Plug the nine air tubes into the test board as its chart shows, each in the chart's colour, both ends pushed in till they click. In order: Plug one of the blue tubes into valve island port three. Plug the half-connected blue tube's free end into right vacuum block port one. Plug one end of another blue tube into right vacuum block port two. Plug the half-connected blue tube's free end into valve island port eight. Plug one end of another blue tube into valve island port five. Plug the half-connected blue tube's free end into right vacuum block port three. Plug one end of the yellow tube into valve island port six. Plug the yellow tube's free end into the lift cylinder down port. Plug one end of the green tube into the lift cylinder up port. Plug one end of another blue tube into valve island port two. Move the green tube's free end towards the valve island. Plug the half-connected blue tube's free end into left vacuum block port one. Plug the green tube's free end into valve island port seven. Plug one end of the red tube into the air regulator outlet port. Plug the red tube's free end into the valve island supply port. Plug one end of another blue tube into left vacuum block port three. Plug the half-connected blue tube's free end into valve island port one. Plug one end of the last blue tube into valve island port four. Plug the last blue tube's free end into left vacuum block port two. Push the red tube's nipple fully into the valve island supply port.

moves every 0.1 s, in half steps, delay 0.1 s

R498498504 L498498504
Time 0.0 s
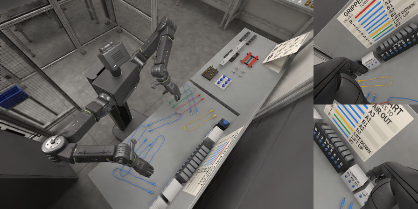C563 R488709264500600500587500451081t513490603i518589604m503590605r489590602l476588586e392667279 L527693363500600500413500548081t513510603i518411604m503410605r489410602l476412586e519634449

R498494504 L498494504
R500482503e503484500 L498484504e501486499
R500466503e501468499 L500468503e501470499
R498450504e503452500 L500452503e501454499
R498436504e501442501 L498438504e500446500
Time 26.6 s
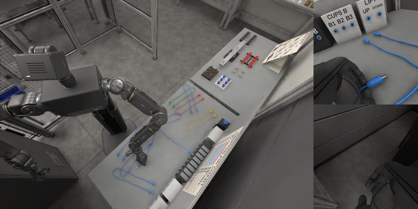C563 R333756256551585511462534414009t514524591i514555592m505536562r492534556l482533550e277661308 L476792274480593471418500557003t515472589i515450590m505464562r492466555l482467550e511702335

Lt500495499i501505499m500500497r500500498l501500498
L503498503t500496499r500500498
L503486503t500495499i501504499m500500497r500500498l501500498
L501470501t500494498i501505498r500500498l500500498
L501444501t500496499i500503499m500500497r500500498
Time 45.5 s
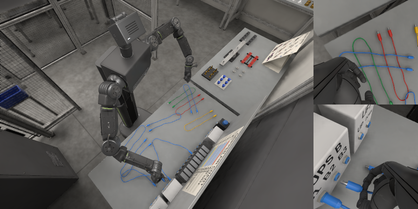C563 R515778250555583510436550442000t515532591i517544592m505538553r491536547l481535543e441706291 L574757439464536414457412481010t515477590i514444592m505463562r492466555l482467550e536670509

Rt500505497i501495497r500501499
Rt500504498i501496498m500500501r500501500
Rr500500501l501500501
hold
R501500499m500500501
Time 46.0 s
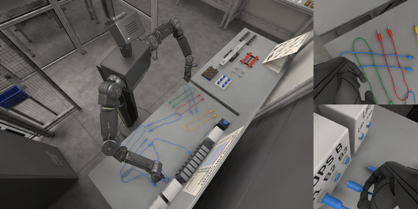C563 R515778249555583510436550442000t515532591i516544592m505537553r491536548l482535543e441706291 L574757439464536414457412481010t515477590i514444592m505463562r492466555l482467550e536670509

R502498496501500501500
R505498493
R508498490
R509500489
R512500486
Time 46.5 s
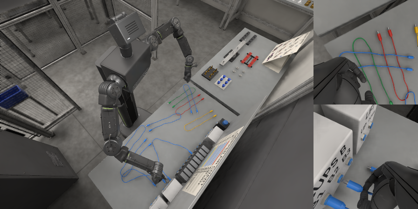C563 R516778248555583510436550442000t515532591i516544592m505537554r491536548l482535544e443706291 L574757439464536414457412481010t515477590i514444592m505463562r492466555l482467550e536670509

R513498485
R516498485
R519498483t501505497i501494497
R521498481t501506497i501494496m500500499r500500499l500500499
Rt501507497i501493496
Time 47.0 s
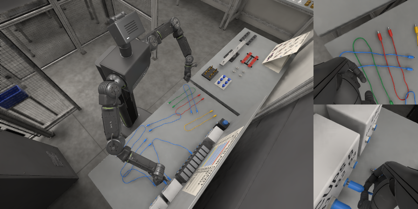C563 R518778246554583510435550442000t514533590i516545592m505537554r491536548l482535544e447706291 L573757440464536414456412481010t515477590i514444592m505463562r492466555l482467550e536671509

Rt502508496i501491495
R510500491i502491495
Rt503508496
hold
hold
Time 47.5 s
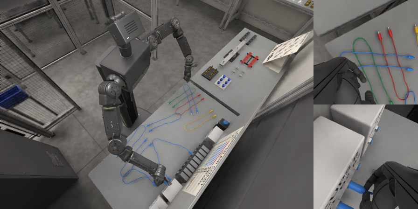C563 R519778245554583510435549442000t511533590i516545592m505537553r491536547l482535543e450706292 L573757440464536414456412481010t515477590i514444592m505463562r492466555l482467550e536671509

R504498499t504506497i502492495
R501498501t504500499i501499498m500500503r500500502l501499502
R496496504t503493501i499507499m500500506r500499503l500499504
R491492505t502490502i498509499m500499508r500498507l500499506
R480484507t502490502i499509500l500499505
R467472511499496501500t500495500i498505500
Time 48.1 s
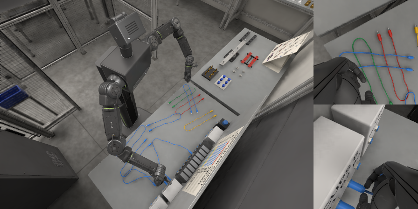C563 R519777245555583510435550442006t514526591i516553591m505537560r492534553l482533548e448706291 L574757439464536414457412481010t515477590i514444592m505463562r492466555l482467550e536671509

R456460511494492505500i499502500m500500501r500500502
R449454509487486509500t500501499
R442460504478478514500i500499500
R436474498472470517500
R434494492469466520500
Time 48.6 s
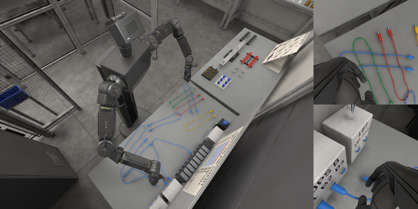C563 R509770247549587507438540433010t514523590i514556591m505536562r492534555l482533550e437702288 L573757439464536414457412481010t515477590i514444592m505463562r492466555l482467550e536670509

R433512485468466518500
R437532484465466518500
R444546486464466517500
R457560488464466514500
R468564491464468511500
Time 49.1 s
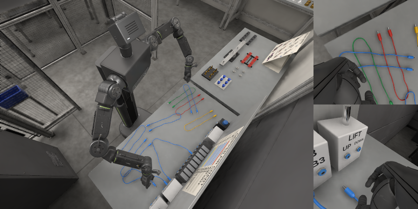C563 R497775243537593496454514413009t515524590i514555591m505536562r492534556l482533550e427698288 L573757439464536414457412481010t515477590i514444592m505463562r492466555l482467550e536670509

R480550496474476507500
hold
hold
hold
hold
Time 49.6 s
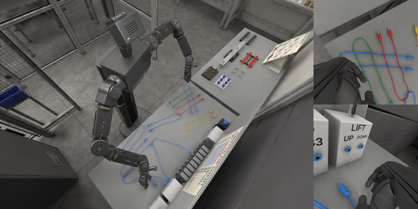C563 R494783242534593488465500406009t515524590i514555591m505536562r492534556l482533550e426702290 L574757439464536414457412481010t515477590i514444592m505463562r492466555l482467550e536670509

hold
R506506500500516500500e521512502
R514516501500534500500t500502499i500497499r500500499
R523522501499546501500t500501500i500498500r501500500
R525524501499550501500r500500499
R524524500499548501500t500504499i500496499m500500499r500500499l500500499
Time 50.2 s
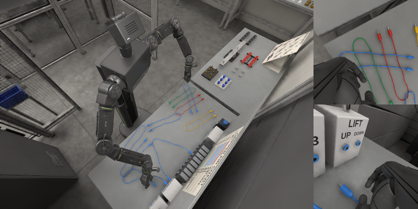C563 R496785242531593482449500414008t515525590i515553591m505536562r492534555l482533550e431706291 L573757439464536414457412481010t515477590i514444592m505463562r492466555l482467550e536671509

R520526501500542500500t500499500i500499500m500500501r499500500l501500500
R513530502500530500500t500503499i500497499m500501500
R506530503t500500501i500501501m500500501r500500501l500500501
R500522503t500501500i500498500
Rt501504498i501495498m500500498r500500498l500500498
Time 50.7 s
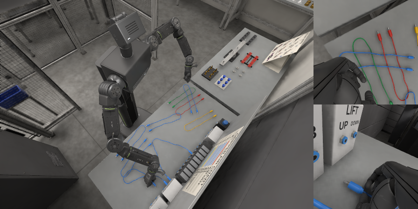C563 R499791242526593475431500428005t515527590i515552591m505536562r492534555l482533550e443713296 L574757439464536414457412481010t515477590i514444592m505463562r492466555l482467550e536670509

Rt500500501i500501501m500501500r500500501l501500500
Rm500500501r500500501
Rt499497502i499505502r500500501l500500501
Rt499503501i500497501
hold
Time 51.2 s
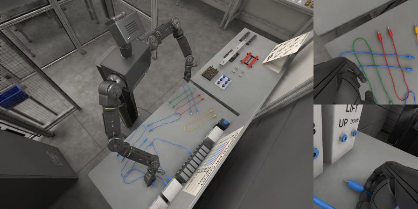C563 R499792242526593475431500428003t515528590i515551591m505536563r492534556l482533550e444714297 L574757440464536414457412481010t515477590i514444592m505463562r492466555l482467550e536671509

Rt499504501
Rt500503500i501495500
Rt500503500
Ri500495500
Rt499500500i500499500
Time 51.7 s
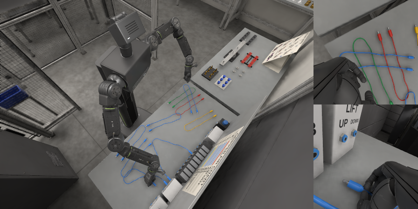C563 R499792242526593475430500428000t515532590i516545592m505536563r492534556l482533550e444714297 L574757440464536414457412481010t515477590i514444592m505463562r492466555l482467550e536671509

Rt500504498i501496497m500500498r500500499l500500499
Rt501507496i502493495m500500497r500500497l501500498
Rt500508496i501492495
R499496499m500500497l501500498
R499482499i497493496m500500497r500500498l501500498
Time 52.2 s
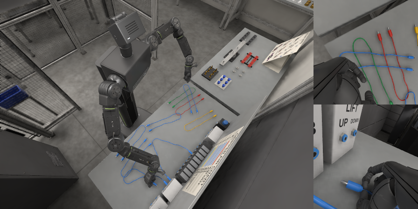C563 R499792242526593475431500428000t516532589i521544591m505536560r492534553l483533548e444714297 L574757439464536414457412481010t515477590i514444592m505463562r492466555l482467550e536671509

R499460499t499507497i496495497r500500498
R497434500t500504498i497497498m500500497r500500498l500500498e473468473
R497416500t501503499r500500498l500500498
R499404501t501504498i501496498m500500497r500500498e469450463
R497418500t501505498i501495498r500501498l500501498e478452466
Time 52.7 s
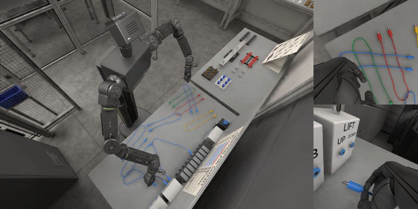C563 R499781242526593474430500428000t514532590i516544591m505536555r492533550l482533545e440710294 L574757439464536414457412481010t515477590i514444592m505463562r492466555l482467550e536670509

R497448500t501506497i501494496m500501498e488464475
R497476500t501507497i501493496r500501499
Rm500501499r500501499l500501499
Rt501504499i500496498
Rt500503499r499501499l500501500
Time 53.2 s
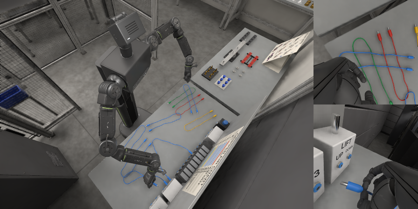C563 R499773242526593475431500428000t515532590i519544592m505538553r492535548l482534543e437704289 L574757439464536414457412481010t515477590i514444592m505463562r492466555l482467550e536671509

Rm500500501r499501500
Rl500500501
Rt501504498
R506484513509502495500m500500501e502480487
R517464531520504487500e498456474
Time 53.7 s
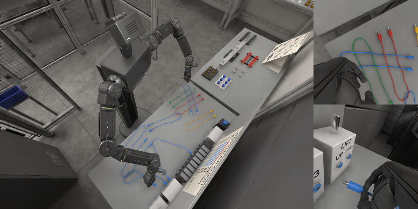C563 R499773242526593475431500428000t514532590i516545592m505538554r491536548l482535544e437703289 L574757439464536414457412481010t515477590i514444592m505463562r492466555l482467550e536670509

R531452553534506480500e496448471
R543458569541508477500t501505498i501495497e501462480
R551474580544508474500i501494497m500500499e508476488
R558488585544510474500t501506497i501493496r500500499l500500499e516488494
R564504585544508474500t501507496e521502500
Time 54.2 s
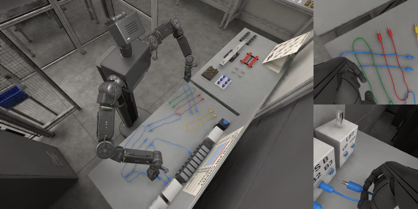C563 R507766254539592495429526435000t514532590i517544592m505538554r491536548l482535544e437696285 L574757439464536414457412481010t515477590i514444592m505463562r492466555l482467550e536670509

R567516585544508474500t501508496i500492495m500500499e525514507
R570526577544508471500r500501499
R572536567544508471500
R570544547541508474500l500501500
R567548526534508478500i496494496
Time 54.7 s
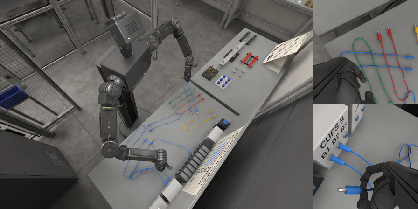C563 R522770270556581518433556451000t515532590i521543592m505538553r491536547l481535543e442699287 L574757439464536414457412481010t515477590i514444592m505463562r492466555l482467550e536670509

R559542503525506483500
R549534485515504489500
R535522482507502493500i498492495
R518512487
hold
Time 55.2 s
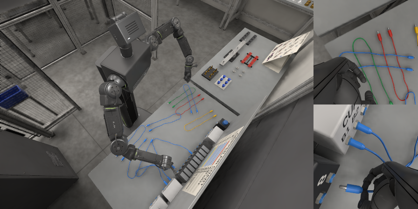C563 R533777270563572527438569463000t514533590i517544592m505538553r491536547l481536543e452705291 L574757439464536414457412481010t515477590i514444592m505463562r492466555l482467550e536670509

Ri501493496
Rt502505498i501495497
Rt502504499i501496498m500500501r500500501l501499500
R500500500500502500500r500499501l501499501
R501500499497508500500t502504498
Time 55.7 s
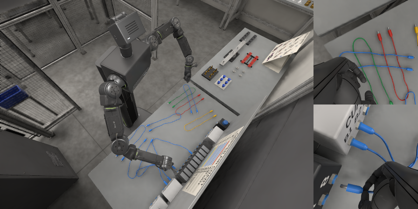C563 R534778270564572527438569463000t513533590i516544592m505538553r491536547l482535543e453705292 L574757439464536414457412481010t515477590i514444592m505463562r492466555l482467550e536670509

R503498494497516500500m500500501
R503498494496522498500r500500501
R505498493496524498500
R507500493496518498500
R509500492497512500500
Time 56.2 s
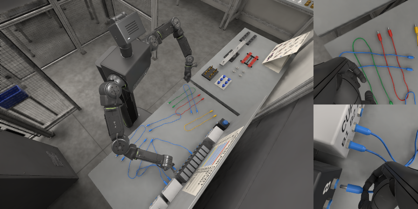C563 R535778268567572518434568469000t513533590i516544592m505538554r491536549l482534544e454706292 L574757439464536414457412481010t515477590i514444592m505463562r492466555l482467550e536670509

R510498491
R511498488
R513498485
R516498482t502505498i501495497
R518498481t502506497i501494496m500500499r500500499
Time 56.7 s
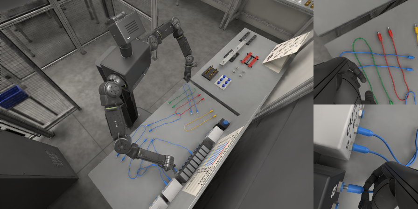C563 R537778266567573515433568471000t513533590i516544592m505538554r491536549l482534544e457706293 L573757440464536414457412481010t515477590i514444592m505463562r492466555l482467550e536670509

R518498481i501493496l500500499
R516498482t503506497i501491496r500501498
R516498485t504507497i502490495m500500499l500501499
hold
hold
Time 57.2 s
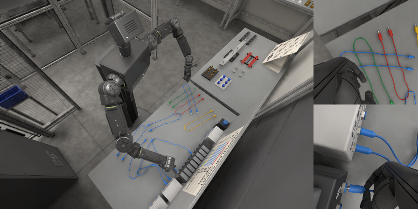C563 R538778265567573514432568471000t511535589i515546592m505538553r492536547l482535543e460706294 L573757440464536414456412482010t515477590i514444592m505463562r492466555l482467550e536671509

R515498487
Rt505510494i503485492
R516496488t506513492i504482489
R518494490t506513491i504482488
hold
R518494490
Ri504483489
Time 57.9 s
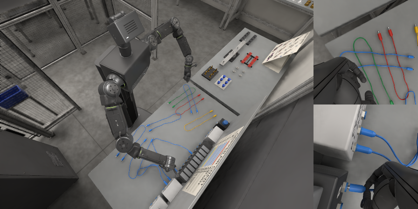C563 R539777265567573514433568471000t512536589i516546591m505538553r492536547l482535543e460706294 L573757440464536414456412482010t515477590i514444592m505463562r492466555l482467550e536671509

hold
hold
R506496495t505511493i503485491m500500501r500500501
R501496499t504502498i502494496m500499504r500498503l501498502
R497496503t503491502i499505499m500501506r500498506l500499504
R491492505t502488502i498510500m500499508r500498506l500498504
